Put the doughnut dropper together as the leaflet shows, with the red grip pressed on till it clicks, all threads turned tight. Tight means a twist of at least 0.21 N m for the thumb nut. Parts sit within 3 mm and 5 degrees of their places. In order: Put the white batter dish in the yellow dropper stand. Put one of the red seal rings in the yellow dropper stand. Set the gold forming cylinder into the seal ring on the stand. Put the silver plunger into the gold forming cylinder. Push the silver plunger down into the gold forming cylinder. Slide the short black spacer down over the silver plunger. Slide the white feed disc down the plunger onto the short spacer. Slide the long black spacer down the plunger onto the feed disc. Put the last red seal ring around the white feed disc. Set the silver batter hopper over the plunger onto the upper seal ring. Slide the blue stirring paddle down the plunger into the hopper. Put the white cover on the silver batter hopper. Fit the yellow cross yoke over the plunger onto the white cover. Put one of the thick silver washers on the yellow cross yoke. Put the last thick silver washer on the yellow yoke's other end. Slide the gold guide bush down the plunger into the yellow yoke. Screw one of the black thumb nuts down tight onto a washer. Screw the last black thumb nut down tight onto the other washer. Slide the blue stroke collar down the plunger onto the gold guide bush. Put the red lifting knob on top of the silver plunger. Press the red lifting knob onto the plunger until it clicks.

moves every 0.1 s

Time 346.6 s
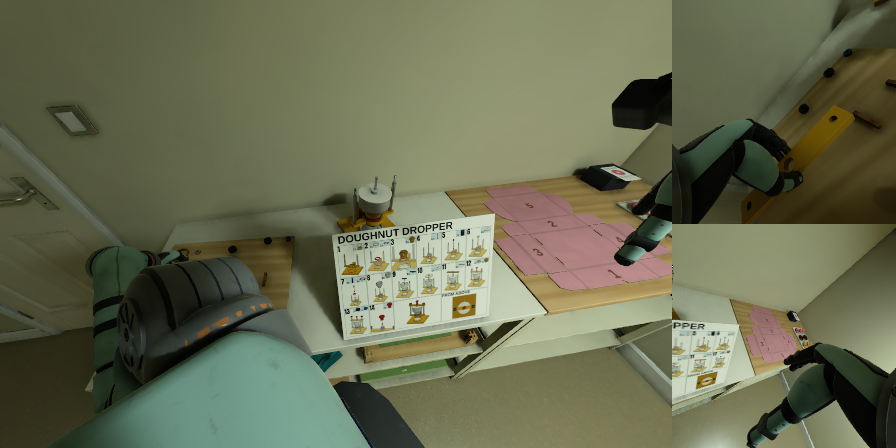C544 R577543289500600500578500562081t513490603i518589604m503590605e591491207 L386633343499600499511500401023t513477604i517442605m503442605e419611258 E552541

L546476520e501503510
L546477520e499502513
L545477520e497501517
L545477520e496500522
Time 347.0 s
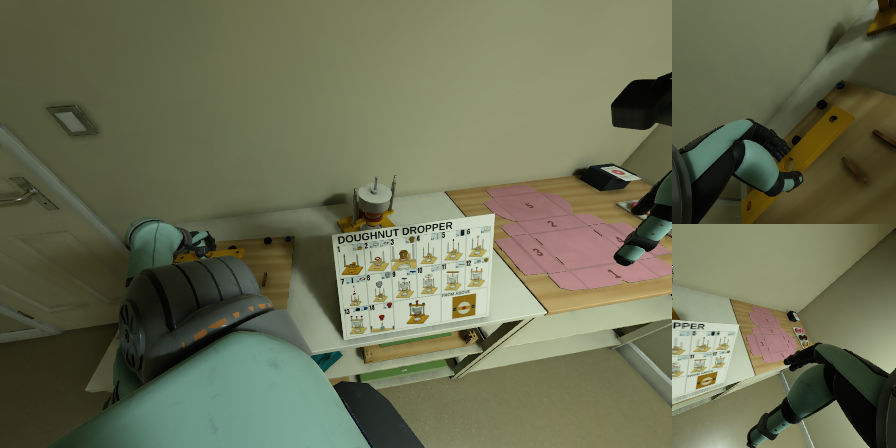C544 R577543289500600500578500562081t513490603i518589604m503590605e591491207 L406623352499600500511500401023t513477604i517442605m503442605e419612264 E552541

L546476520e495499526
L546476520e494497530
L545476520t501482494e494495534
L545476520e494492538
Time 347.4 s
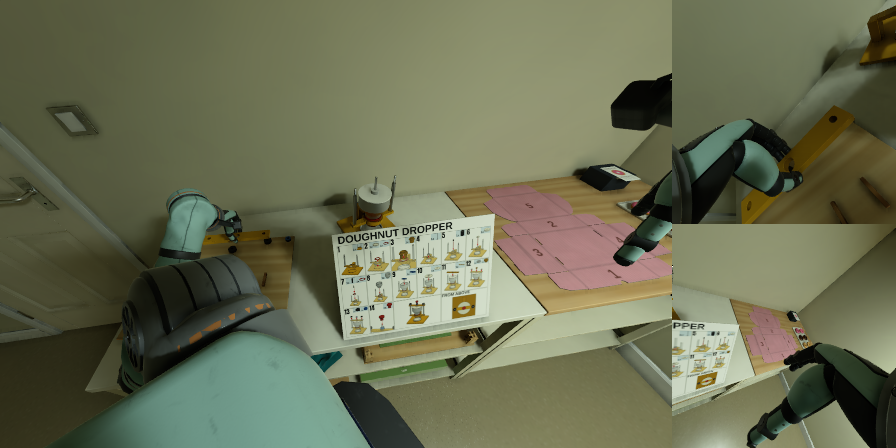C544 R577543289500600500578500562081t513490603i518589604m503590605e591491207 L426613362499600500511500401023t513477604i517442605m503442605e416610277 E552541

L545476520e496490542
L545476519e497487545
L545476519e499483547
L545476520e502480548
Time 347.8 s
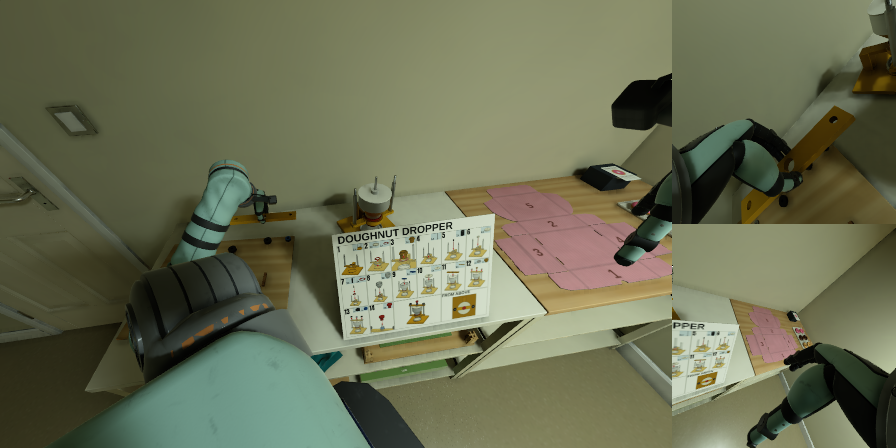C544 R577543289500600500578500562081t513490603i518589604m503590605e591491207 L446604371499600499511500401023t512477604i517442605m503442605e414604297 E552541

L545476520e505476549
L545476519e508473548
L546477518e512471546
L547478518501499499500e517470544
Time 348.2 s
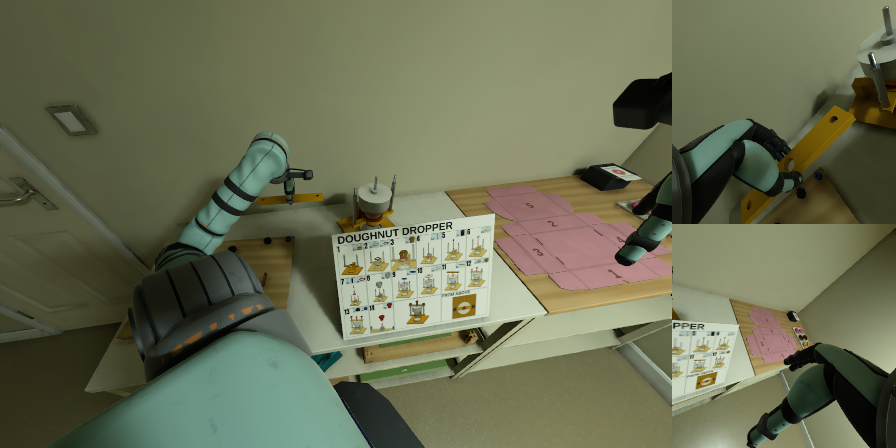C544 R577543289500600500578500562081t513490603i518589604m503590605e591491207 L467594380498600499512500401023t512477604i517442605m503442605e417591318 E552541

L549481518500497498500e522469542
L550485518500496498500e528468540
L550488517501495499500e531469536
L551491516501493499500e538474533
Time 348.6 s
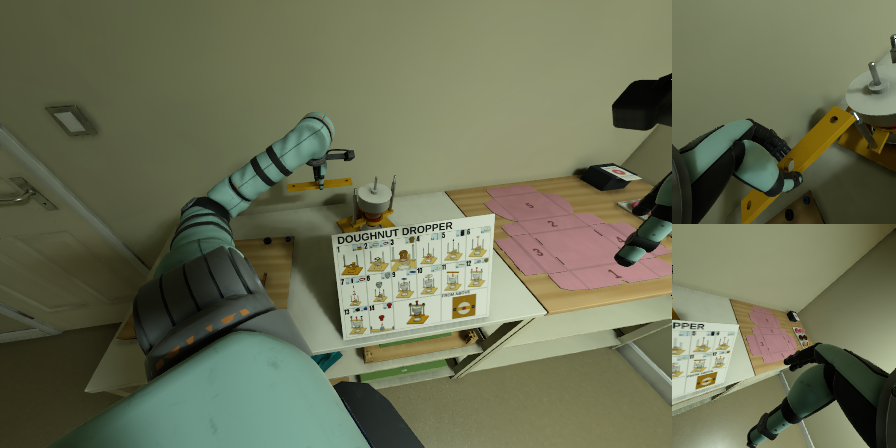C544 R577543289500600500578500562081t513490603i518589604m503590605e591491207 L488589389498600500519500402023t512477604i517442605m503442605e429576336 E552541

L551492516500492498500e545482529
L551494516500492498500e551491524
L551497518501492499500e557500519
L550500520501493499500e561506513
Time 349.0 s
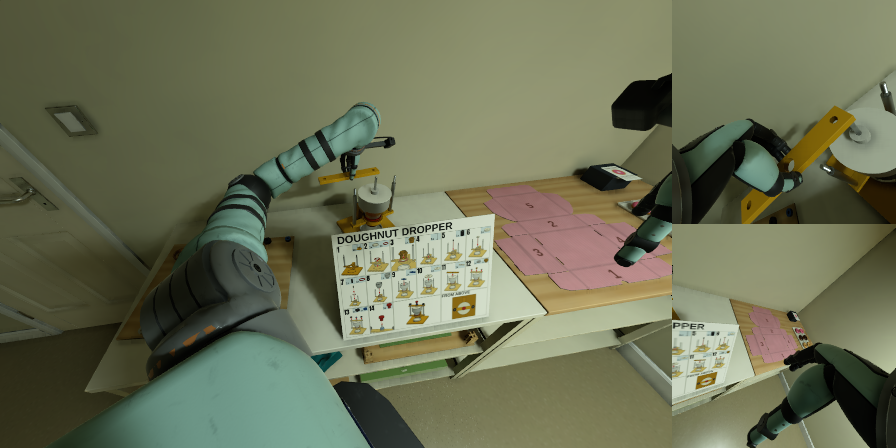C544 R577543289500600500578500562081t513490603i518589604m503590605e591491206 L510588398498600499532500405023t512477604i517442605m503442605e450571348 E552541

L547503522501492498500
L542506521501491499500
L531507516501493499500
L521505511501496499500
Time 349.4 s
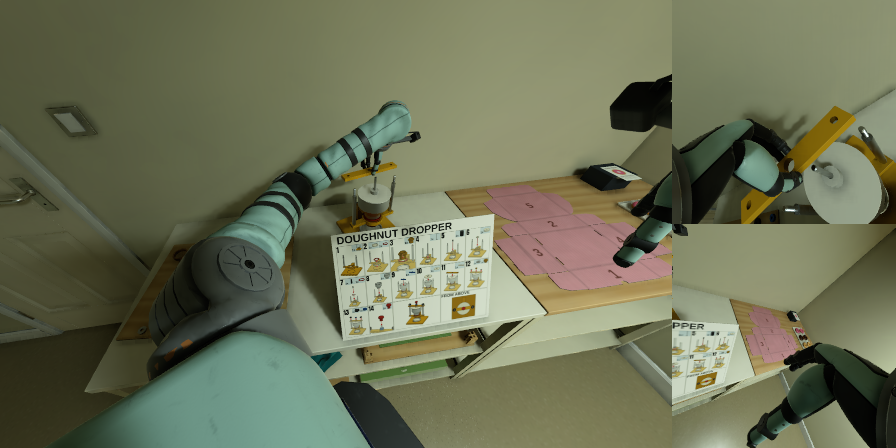C544 R576543289500600500578500562081t513490603i518589604m503590605e590491206 L525591408499600500543500410023t512477604i517442605m503442605e472571350 E552541

L512503506500498499500
L507502502500499499500
L504501500
L502499498
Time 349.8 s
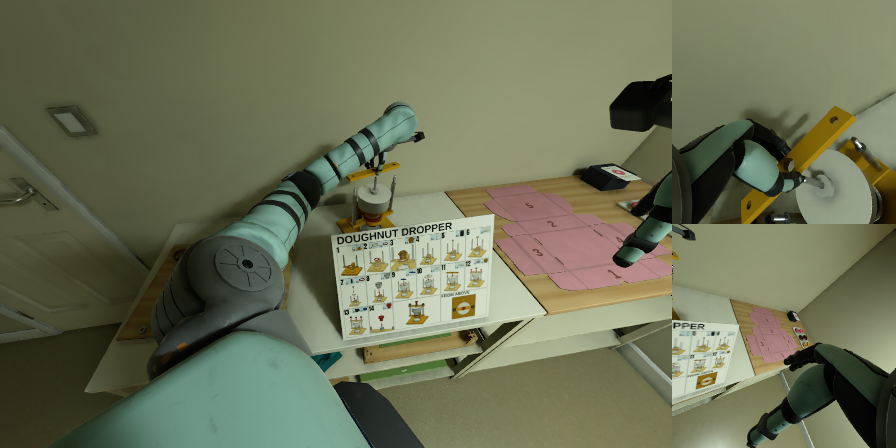C544 R576543289500600500578500562081t513490603i518589604m503590605e590491206 L528593410499600500545500411023t512477604i517442605m503442605e478571350 E552541

hold
hold
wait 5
L499497497
hold
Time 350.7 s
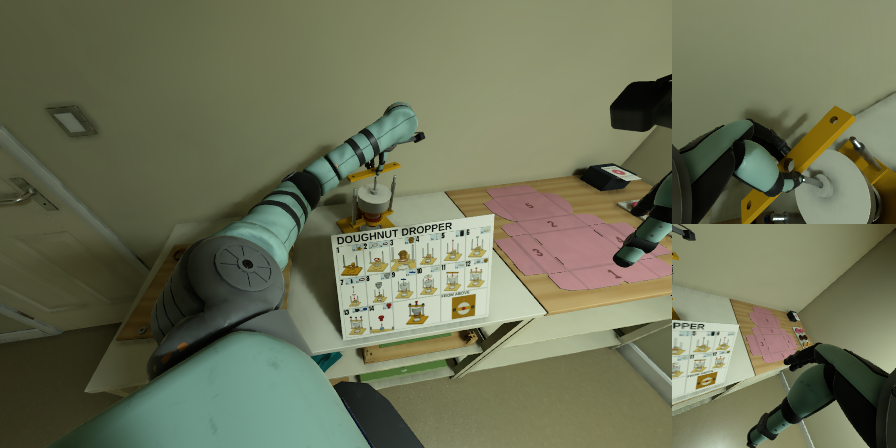C544 R576543289500600500578500562081t513490603i518589604m503590605e590491206 L528593409500600500545500411023t512477604i517442605m503442605e478571350 E552541

hold
hold
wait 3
L502500492501500500500
L505502487502499500500
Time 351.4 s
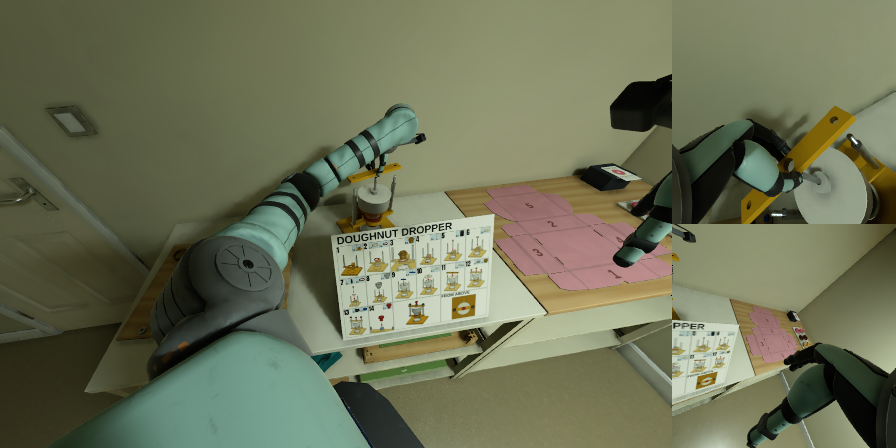C544 R576543289500600500578500562081t513490603i518589604m503590605e590491206 L528594408500600501545501411023t512477604i517442605m503442605e477572350 E552541

L503506490
L501509495
L500508498
L500505499
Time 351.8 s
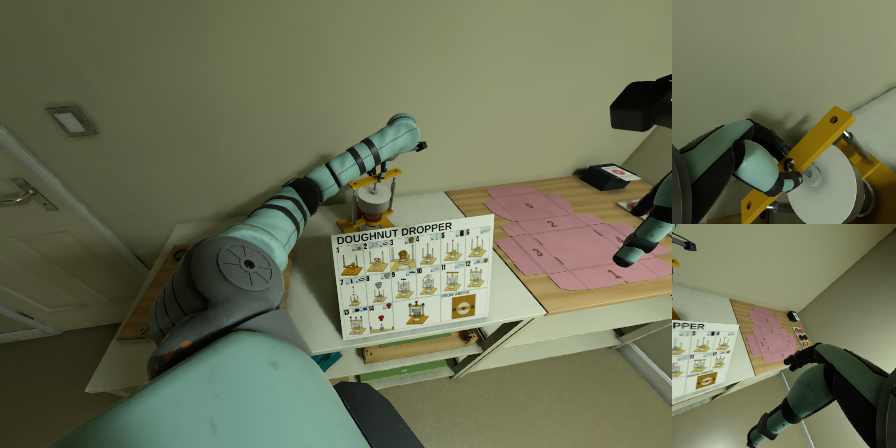C544 R576543289500600500578500562081t513490603i518589604m503590605e590491207 L529598407499600501546501411023t512477604i517442605m503442605e477574349 E552541

L499503498
L499503498
L500502498
L500502498
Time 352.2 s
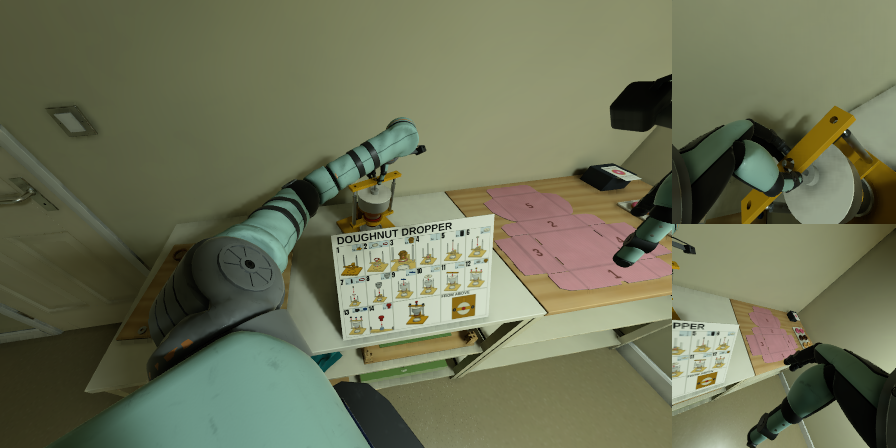C544 R576543289500600500578500562081t513490603i518589604m503590605e590491206 L529600407500600501546501411023t512477604i517442605m503442605e477575349 E552541

L500502498
L500501498t501482494m500507497
hold
L499498498
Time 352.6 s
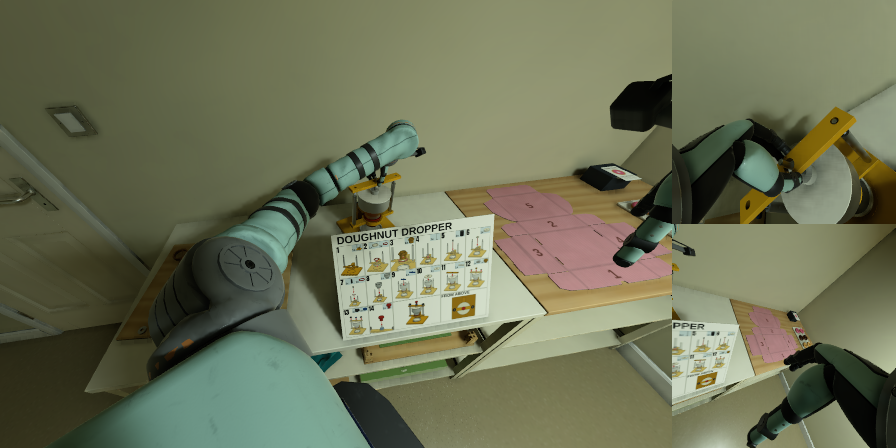C544 R576543289500600500578500562081t513490603i518589604m503590605e590491206 L529601407499600501546501411023t512477604i517442605m503442604e477576348 E552541

hold
hold
L500504498
L500509498
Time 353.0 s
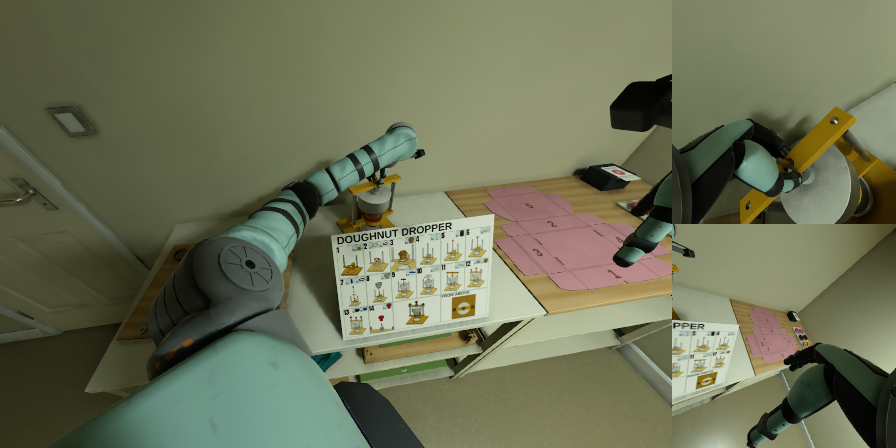C544 R576543289500600500578500562081t513490603i518589604m503590605e590491207 L529603407499600501546501411023t512477604i517442605m503442604e477576348 E552541

L499509498
L499507498
L500504498
L500501498
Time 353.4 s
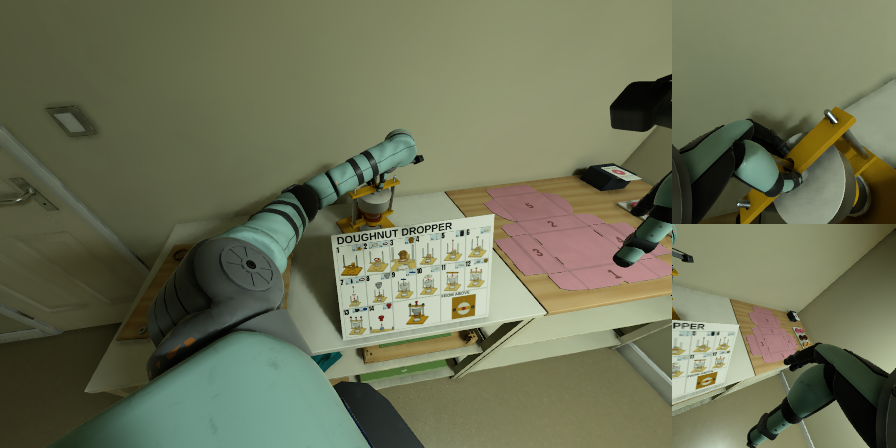C544 R576543289500600500578500562081t513490603i518589604m503590605e590491206 L529607406500600501546501411023t512477604i517442605m503442604e476578348 E552541

hold
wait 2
L500498498t501491498i500506499m500504499
Lt500501500i500501500m500501500
Li500499500m500499500
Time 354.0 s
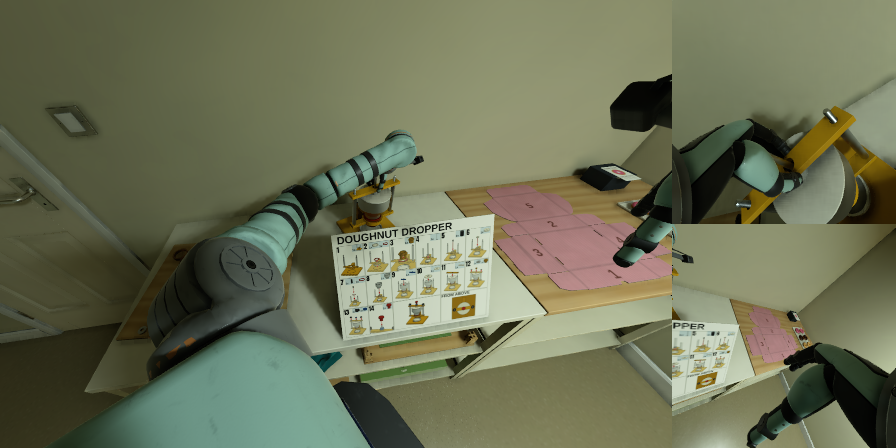C544 R576543289500600500578500562081t513490603i518589604m503590605e590491206 L529607407500600501546501411024t512478604i517442605m503441605e476578348 E552541

Lt500501500i500499500m500498500
Lt500502500i500498500m500498500
Lt500503500i500497500m500497500
Lt500506500i500495500m500496500
Lt501505500i500497500m500497500
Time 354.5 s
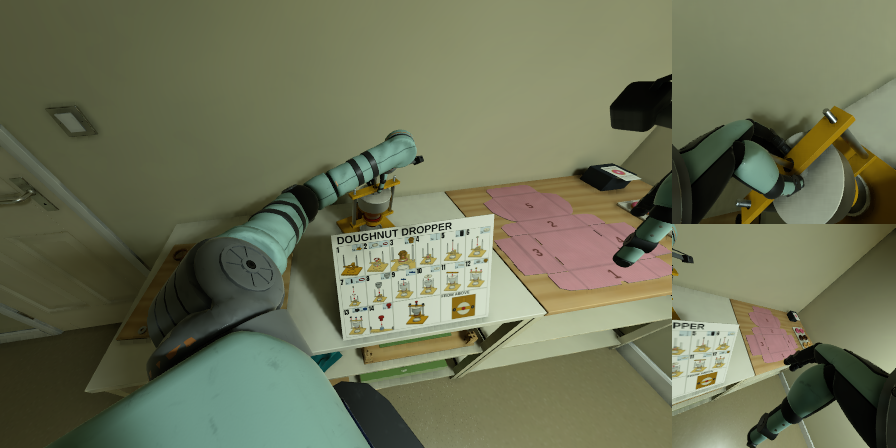C544 R576543289500600500578500562081t513490603i518589604m503590605e590491207 L529607407500600501546501411032t512482604i517438605m503437605e476578348 E552541

hold
hold
hold
hold
L499492498
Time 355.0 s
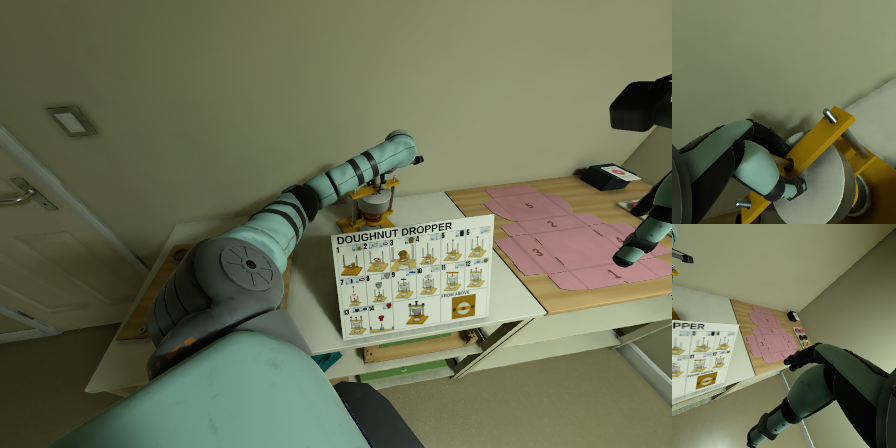C544 R576543289500600500578500562081t513490603i518589604m503590605e590491207 L529607406499600501546501411037t513485604i517436605m503436605e476578348 E552541

L499483498
L500476498
L500473498
L500475498
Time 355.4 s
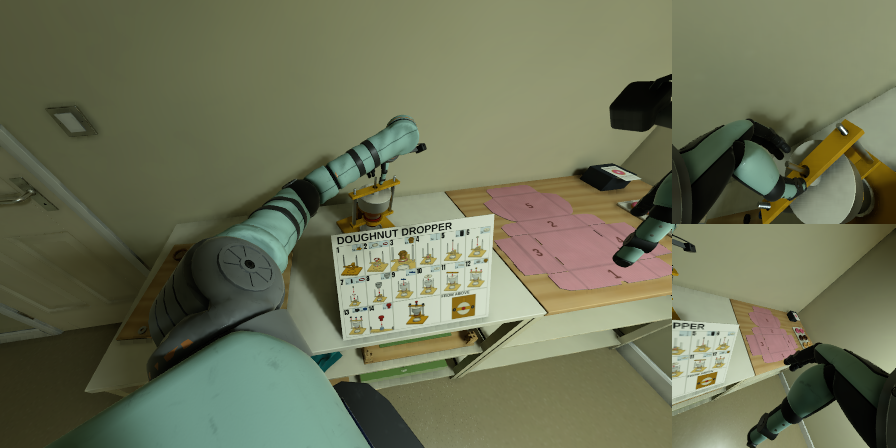C544 R576543289500600500578500562081t513490603i518589604m503590605e590491207 L529597407500600501546501411037t513485604i517436605m503436605e477575349 E552541

L500482498
L500488498
L499491499
L500494499
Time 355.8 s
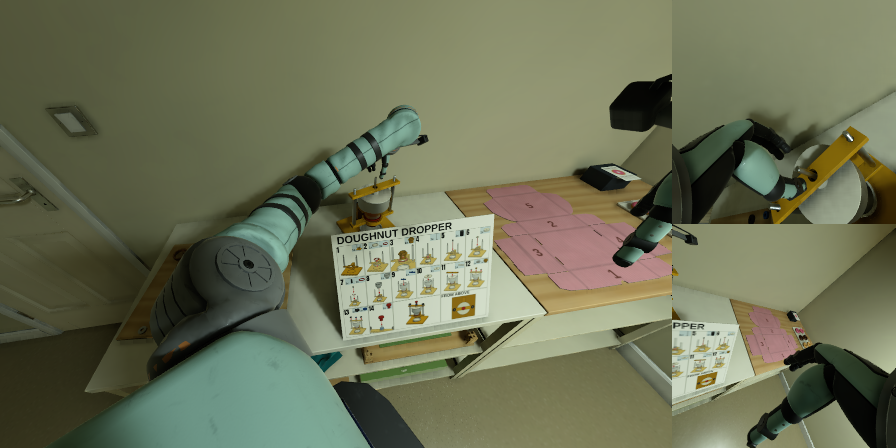C544 R576543289500600500578500562081t513490603i518589604m503590605e590491207 L529593407500600501546501411037t513485604i517436605m503436605e478573349 E552541

L500496498
hold
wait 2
Lt500503501i500496501m501504499
Lt500510501i498488501m501517490
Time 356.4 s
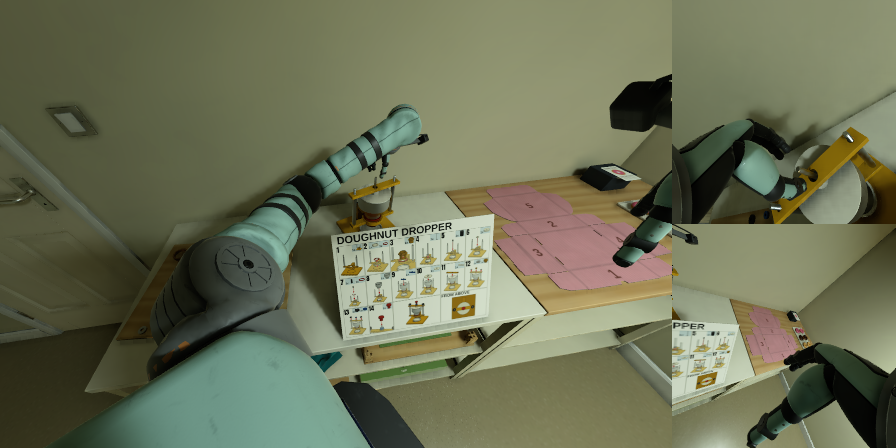C544 R576543289500600500578500562081t513490603i518589604m503590605e590491207 L529593407500600501546501411037t513486604i517435606m503437605e478573349 E552541

Lt500519501i497480500m501523476
Lt500521499i496480498m501522465
Lt500516498i497487497m501511469
Li498494498m501504484
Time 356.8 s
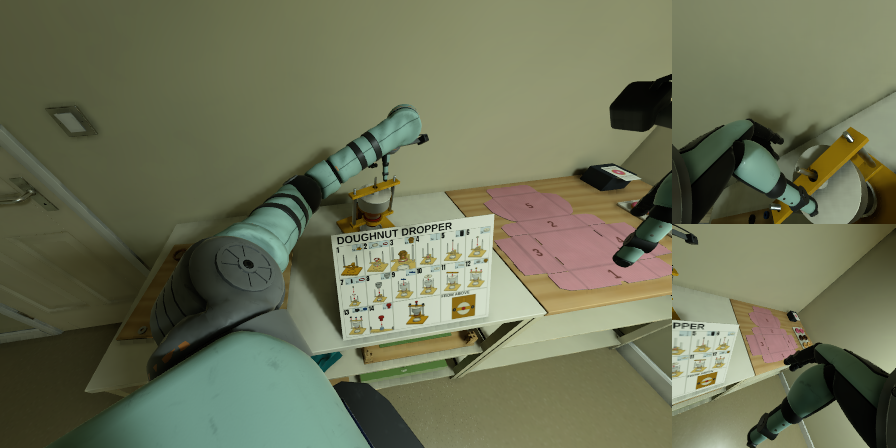C544 R576543289500600500578500562081t513490603i518589604m503590605e590491207 L529593407500600501546501411056t512507604i514413605m505463570e478573349 E552541

Lm501502494
Lm500500497
L497498497t500498501i500503501m500500497
L486499494t500492501i500509499
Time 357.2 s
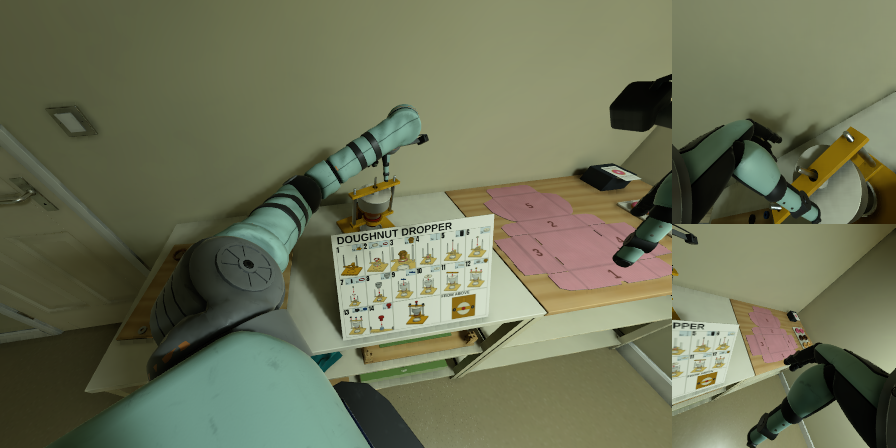C544 R576543289500600500578500562081t513490603i518589604m503590605e590491207 L529593406499600501546501411060t512510603i513412604m505463563e478573349 E552541

L474499489501499500500t501489498i500512496
L461499485501498500500t501488494i500511490e456498502
L452501483500498500500t500492494i500511488e441482502
L449503481499498500500t500496495i500510491e438475497
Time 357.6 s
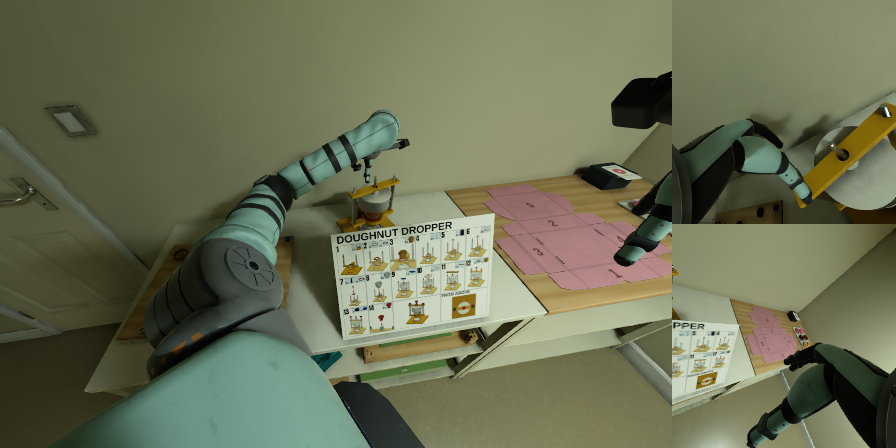C544 R576543289500600500578500562081t513490603i518589604m503590605e590491206 L513593401500600503547503412034t516493603i513428596m505463562e458571349 E552541

L449504480499498500500t496502492i500510495e443478491
L450506479499498500500i500502499e448482486
L451507479499498500500t499501488i501504500e449484481
L451508479499498500500t500494492i500502500e453482478
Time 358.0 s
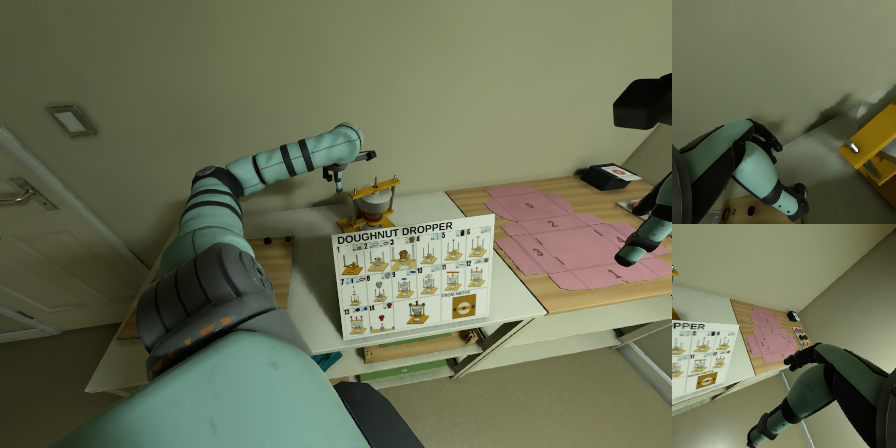C544 R577543289500600500578500562081t513490603i518589604m503590605e591491206 L492597392500600503550502413031t513493596i513436592m505463562e434563343 E552541

L451509479499498501500t501490495e457489475
L451508479499498501500t500498500i500503499e459504471
L450508479t499503500i500501500e461519466
L450509479499498501500t500498499e464526462
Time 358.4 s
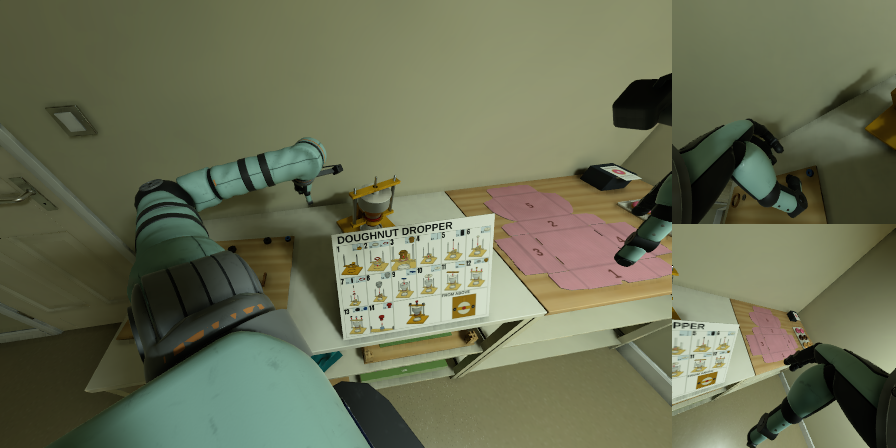C544 R577543289500600500578500562081t513490603i518589604m503590605e591491207 L470601383501600502551501414024t513488592i514439591m505463562e415564329 E552541

L450508480500498501500i500502500
L450509479500498501500t501491497i501507497m500500498
L450510478500497501500t501497499i500499500m500500501
L451511478500496501500m500500501e481527450
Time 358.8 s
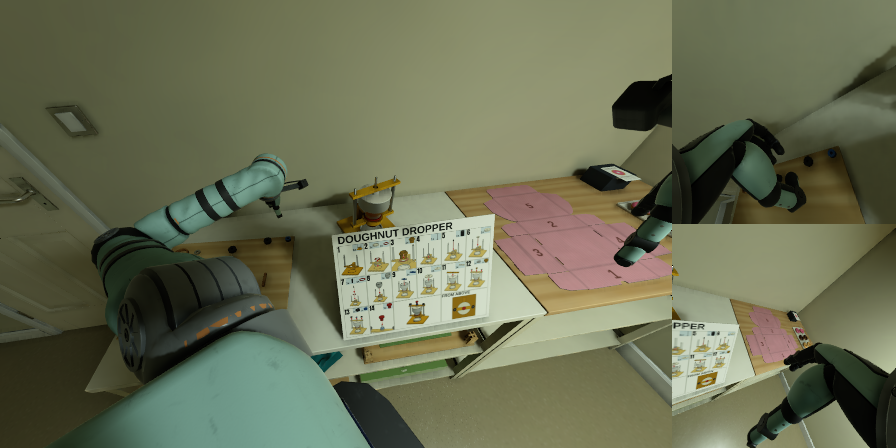C544 R577543289500600500578500562081t513490603i518589604m503590605e591491207 L449606375500600501554501416016t514482590i514443590m505463561e403576309 E552541

L452513477500495501500t500501501m500500501e488530449
L454516476500493501500e491524450
L455518475500491501500
L456519475500491501500
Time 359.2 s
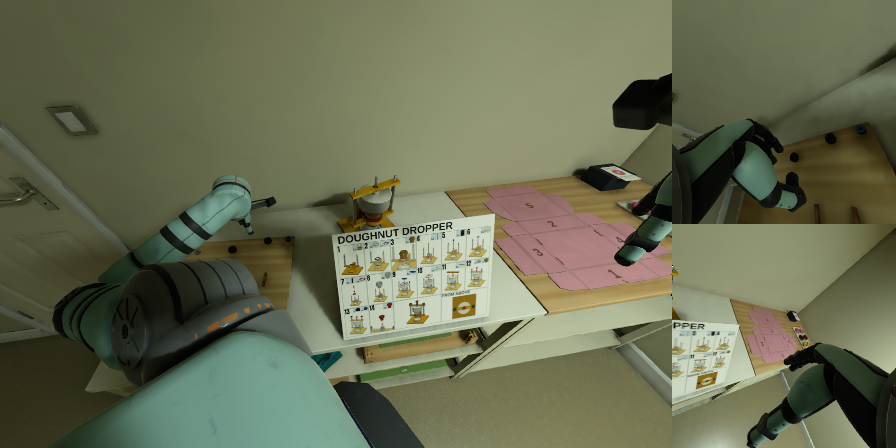C544 R577543289500600500578500562081t513490603i518589604m503590605e591491207 L429613365500600502562501421019t514483591i514438592m505463563e398586287 E552541

L457520474500490500500
L458520474500490500500
L458519475500491501500
L458519475500491501500e512515462
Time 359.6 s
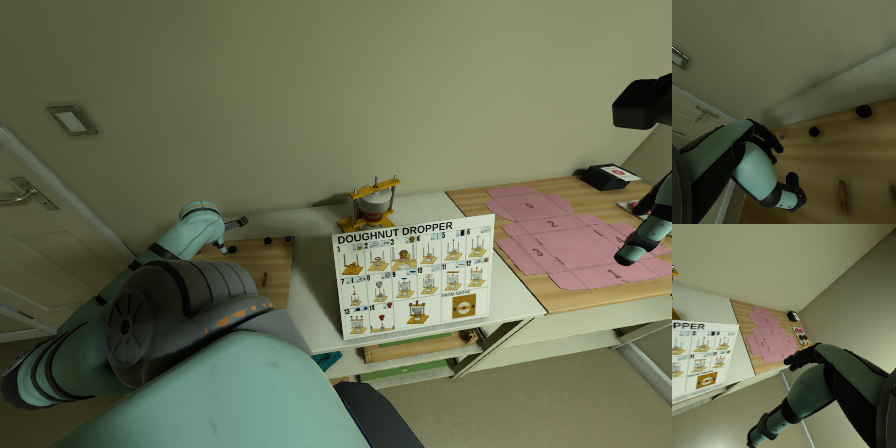C544 R577543289500600500578500562081t513490603i518589604m503590605e591491207 L410623354500600502572501431019t514483591i514438592m505463563e398588268 E552541

L458520475500490501500e515517465
L459520475500490500500e514512470
L459520475500490500500e513510474
L458520475500490501500e517514478
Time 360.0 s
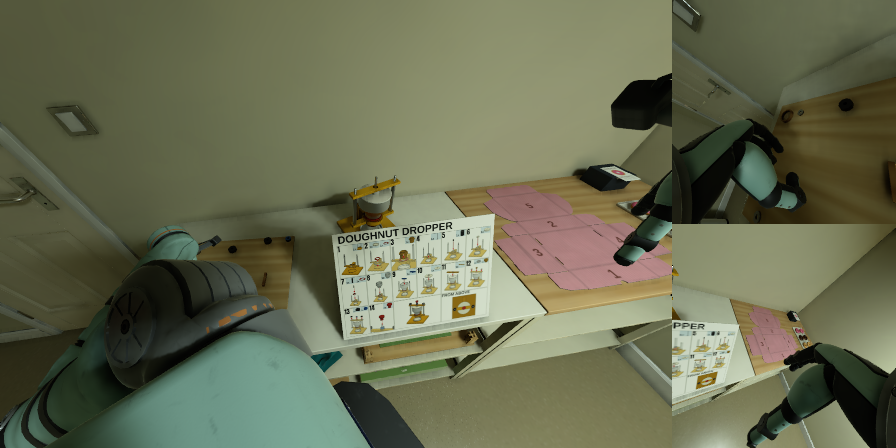C544 R577543289500600500578500562081t513490603i518589604m503590605e591491207 L391632342500600501582501443019t514483591i514438592m505463563e405594254 E552541

L458519475500491501500e515511482
L459520475500491501500
L459520475500490501500
L460519474500490500500
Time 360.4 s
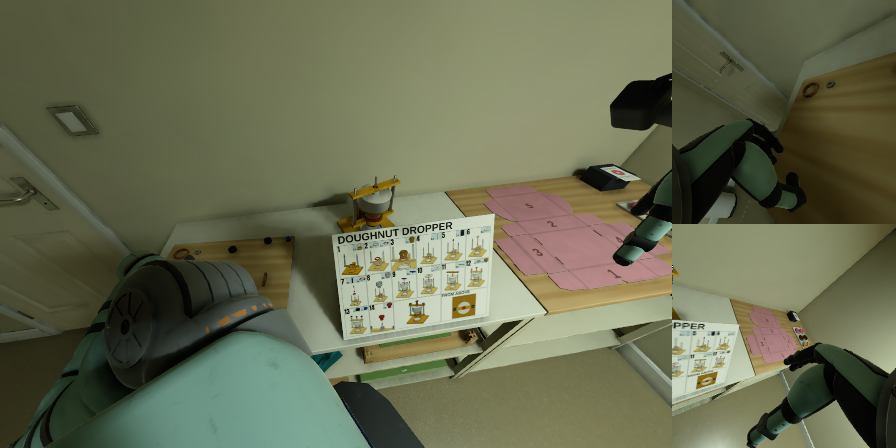C544 R577543290500600500578500562081t513490603i518589604m503590605e591491207 L372642331499600501589501455019t514483591i514438592m505463563e409597247 E552541

L461519472500491500500
L466519470500494501500
L474518470
L484513475500501501500
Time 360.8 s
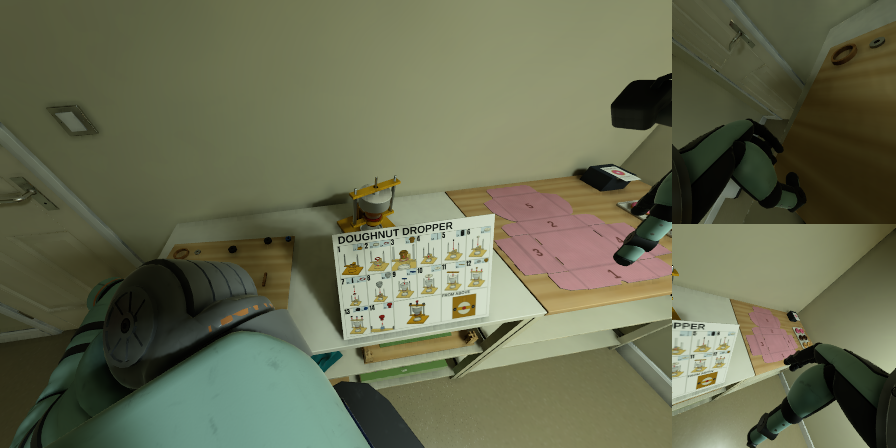C544 R577543290500600500578500562081t513490603i518589604m503590605e591491207 L357651318499600501593501463019t514483591i514438592m505463563e411596243 E552541

L492509481500502500500
L496505488500502500500
L499502493
L501500497500501500500
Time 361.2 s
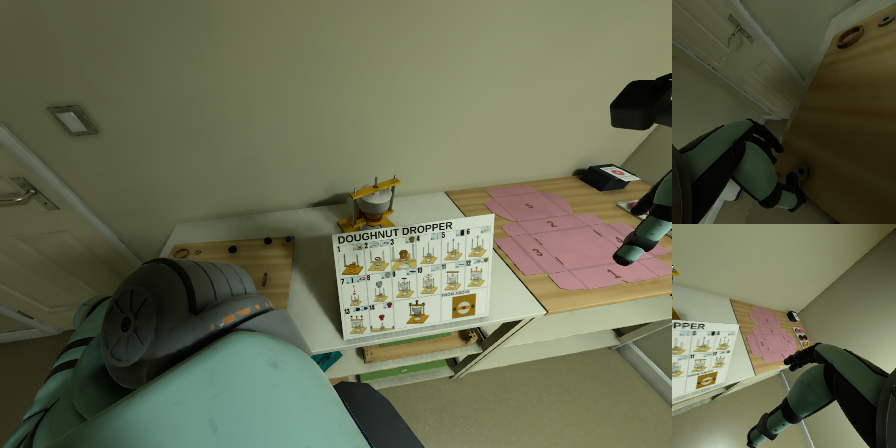C544 R577543290500600500578500562081t513490603i518589604m503590605e591491208 L354654313499600501592501461019t514483591i514438592m505463563e412595240 E552541

L501498499
hold
hold
hold
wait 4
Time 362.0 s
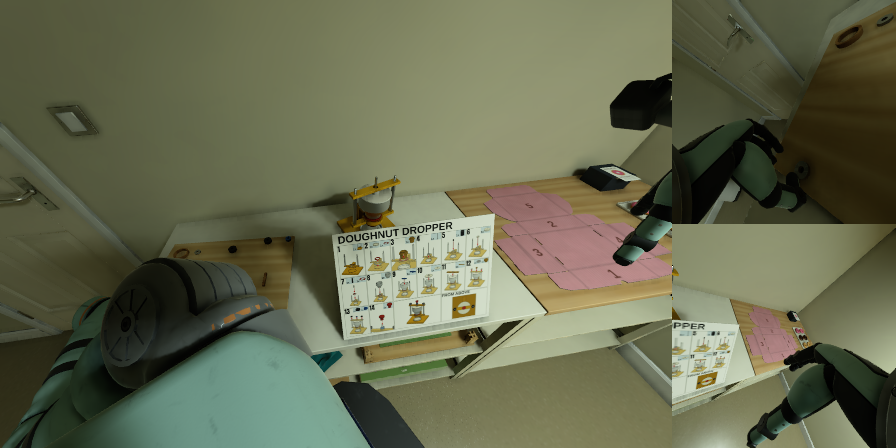C544 R577543290500600500578500562081t513490603i518589604m503590605e591491207 L355654312499600501592501460019t514483591i514438592m505463563e412594239 E552541

L501499501
L502499501
hold
hold
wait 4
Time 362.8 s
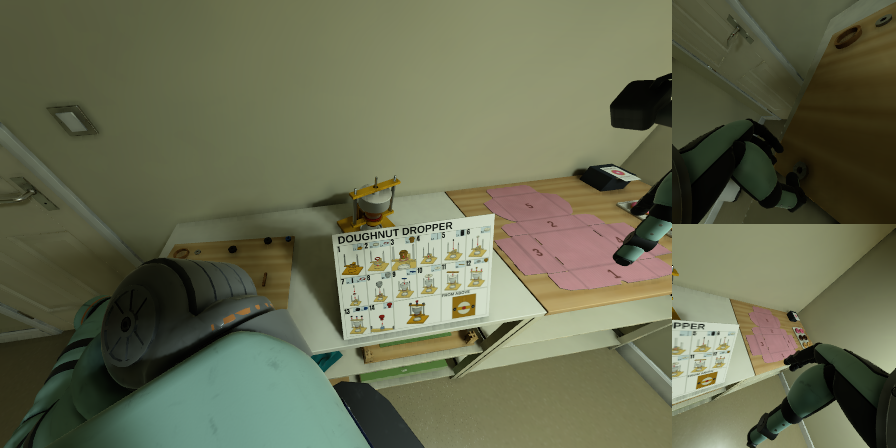C544 R577543290500600500578500562081t513490603i518589604m503590605e591491208 L355655313499600501592501460019t514483591i514438592m505463563e412595239 E552541

L501507499
L501515499
L501515500
L500512500
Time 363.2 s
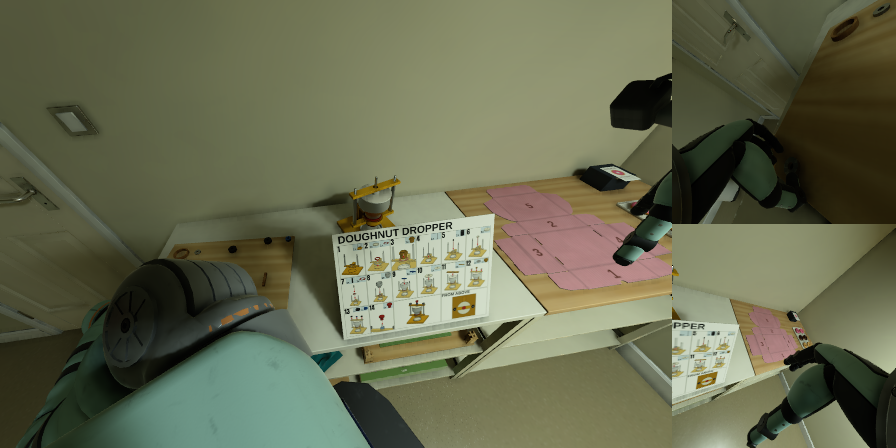C544 R577543290500600500578500562081t513490603i518589604m503590605e591491208 L355660313499600501592501460019t514483591i514438592m505463563e413597241 E552541

L501508500
L501504499
hold
hold
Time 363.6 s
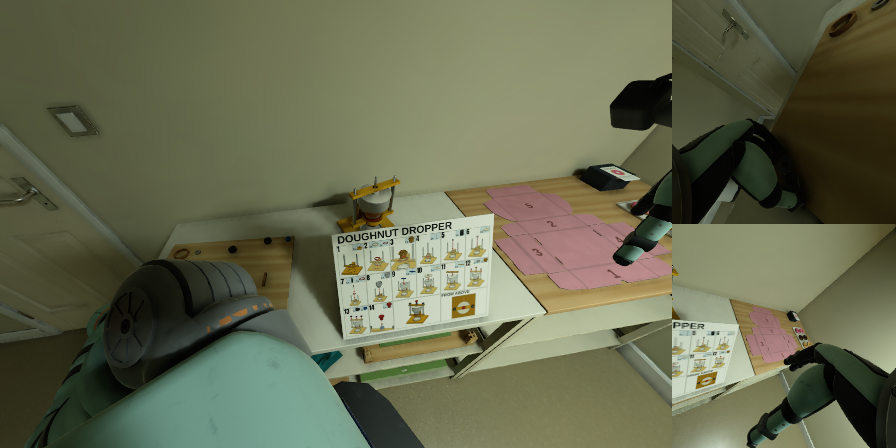C544 R577543290500600500578500562081t513490603i518589604m503590605e591491208 L355662313499600501592501460019t514482590i514438591m505463563e413598242 E552541

hold
Lt500498501i500502501
Lt501495501i501504501
Lt501495500
Li500505500
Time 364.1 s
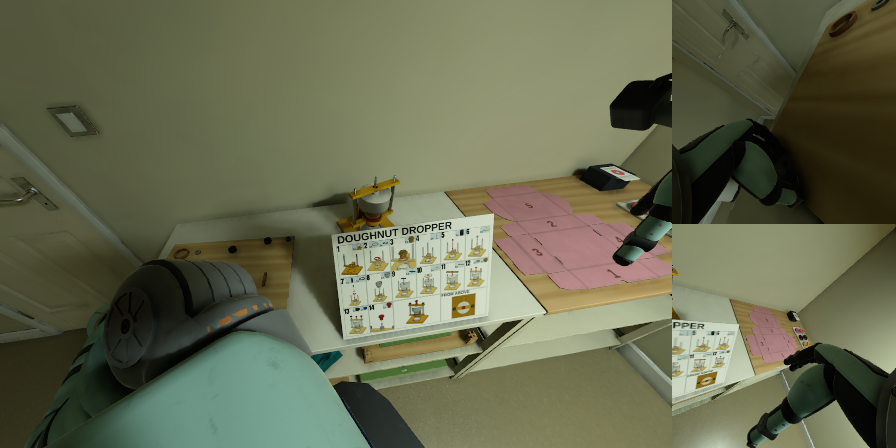C544 R577543290500600500578500562081t513490603i518589604m503590605e591491208 L355662313499600501592501460014t514479590i515441591m505463563e413598242 E552541

Li500505500
hold
Lt500499501i500504501
Lt500498501i500504501
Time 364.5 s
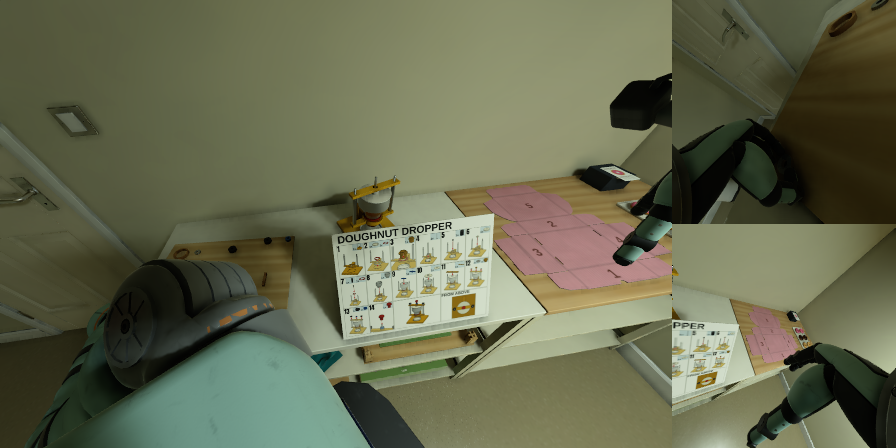C544 R577543290500600500578500562081t513490603i518589604m503590605e591491208 L355662313499600501592501460011t514478590i515445591m505464562e413598242 E552541

Lt500497501i500504501
Lt500499500i500500501
Lt500498499i500502499m500500499
Lt501494497i501506497m500500497
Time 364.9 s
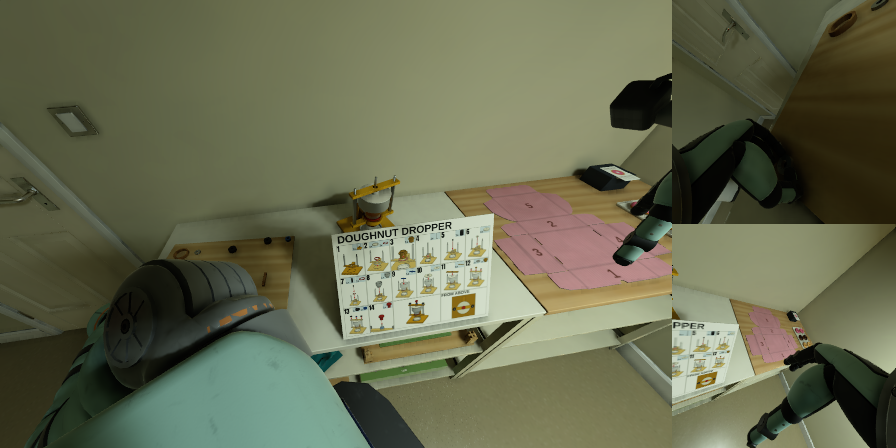C544 R577543290500600500578500562081t513490603i518589604m503590605e591491208 L355662313499600501592501460009t514477590i515446591m505464562e413598242 E552541

Lt501492497i502508497
Lm500500497
Lt501491497i502509496m500500497
hold
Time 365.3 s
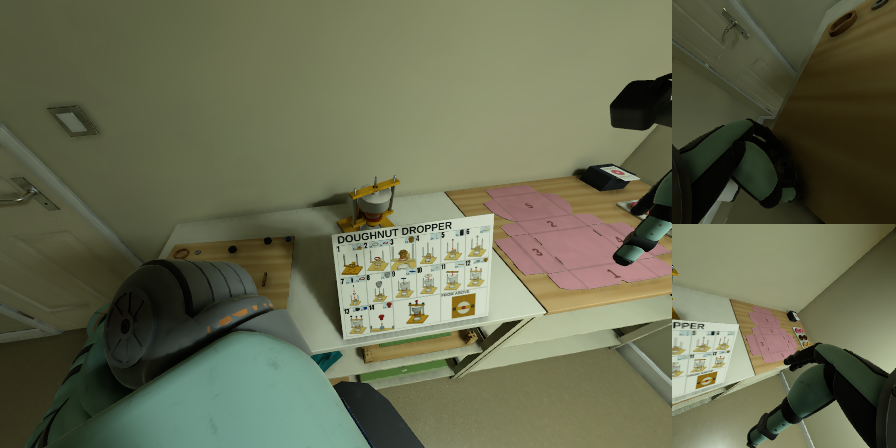C544 R577543290500600500578500562081t513490603i518589604m503590605e591491208 L355662313499600501592501460008t515476590i516446591m505463558e413598242 E552541

Lm500500497
Lt500493497i500508497
Lt500494498i500507498m500500497
Lt500495498i500506498
Lt501496499m500500498
Li500505499m500499498
Lt501497499
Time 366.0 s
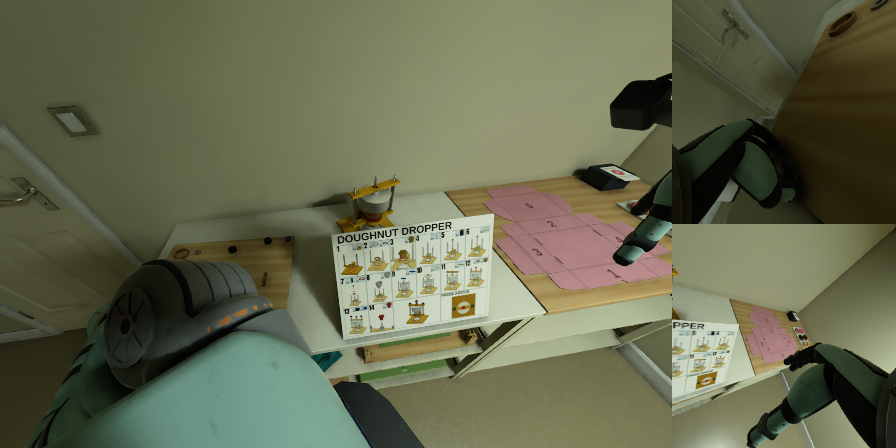C544 R577543290500600500578500562081t513490603i518589604m503590605e591491208 L355662313499600501592501460009t514476590i515446591m505463553e413598242 E552541

Li501504499
L500499499
L500496499m500500501
L500493500i500504499
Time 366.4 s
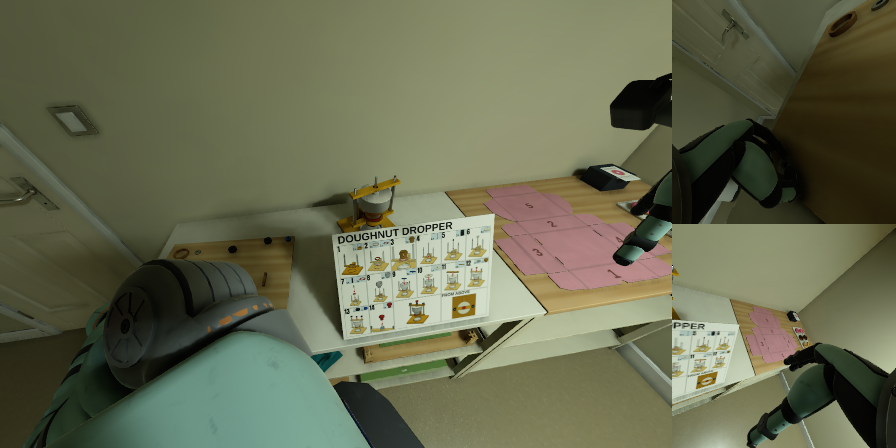C544 R577543290500600500578500562081t513490603i518589604m503590605e591491207 L355662313499600501592501460009t515476590i515447591m505462553e413598241 E552541

L500491500t500499499i500502499m500500502
L501489499m500500502
L501489499m500501503
L501491499
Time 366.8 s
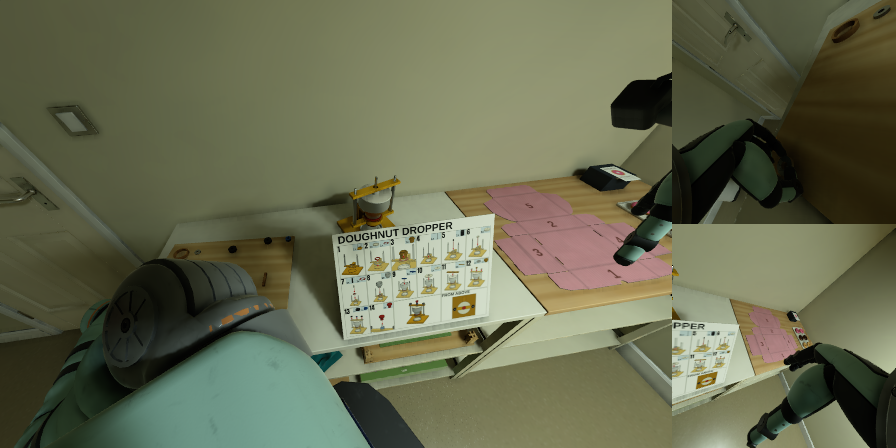C544 R577543290500600500578500562081t513490603i518589604m503590605e591491207 L355658313499600501592501460008t515476590i515447591m505463556e413596240 E552541

L500493500
hold
hold
L501498499
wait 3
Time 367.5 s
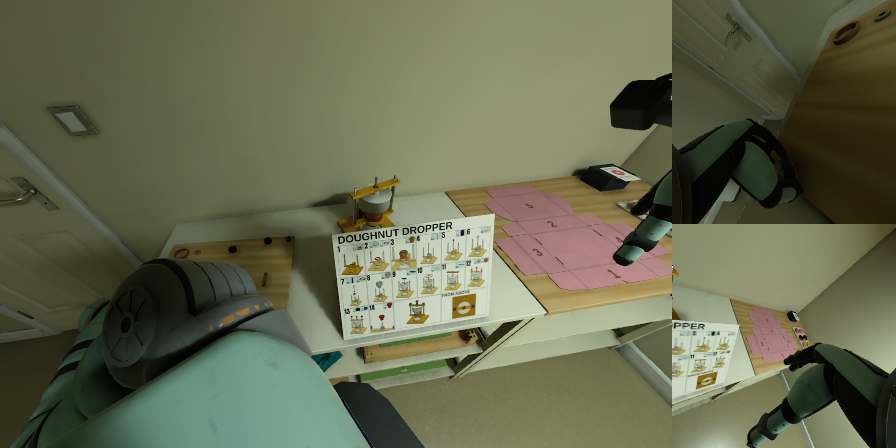C544 R577543290500600500578500562081t513490603i518589604m503590605e591491208 L355657313499600501592501460008t515476590i515447591m505463557e412596240 E552541

L505489509
L511480520500501500500
L521477527500506500500
L531476530500511500500
